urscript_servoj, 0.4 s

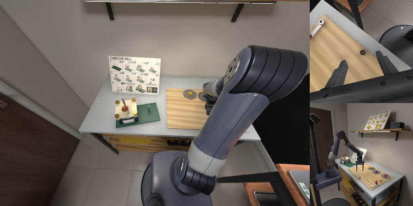R joints 20 29 103 -33 62 -55, 354 -217 109, -29 -40 -87, -81 58 0, 65. Torso joints 521. Base. Camera 16 156 680, 62 2 -78, 3 -100 0
servoj([0.3433, 0.5041, 1.7940, -0.5682, 1.0778, -0.9588])
rq_move(103)
set_torso([0.521])
set_base([0.000, 0.000, 0.0000])

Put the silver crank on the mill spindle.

servoj([0.6201, 0.7346, 1.4743, -0.5047, 1.2131, -0.8955])
set_base([0.000, 0.000, 0.0003])
